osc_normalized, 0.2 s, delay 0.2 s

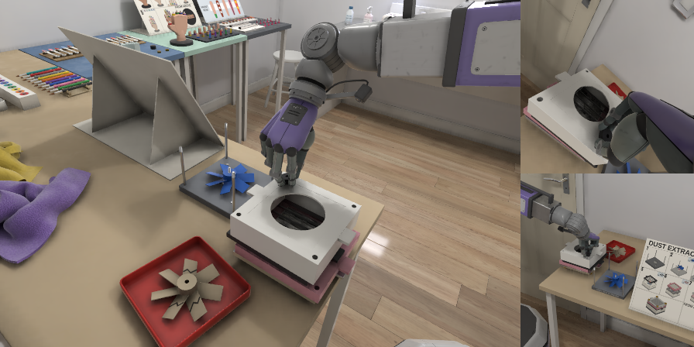R 574 83 875, 0 0 -100, 4 100 0, 15, tips 15 27 122, 23 53 121, 6 61 123, -8 30 74, -17 31 65. Base. Camera 391 517 1216, 40 -71 -58, -85 -52 5

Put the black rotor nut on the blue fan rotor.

[0.109, -0.021, 0.080, -0.001, 0.000, 0.158, 0.99, 0.000, 0.006, -0.006, 0.000, 0.000, 0.000, 0.000, 0.000, 0.000, 0.001, -0.004, -0.013, -0.001, -0.001, -0.009, 0.000, 0.000, 0.000]
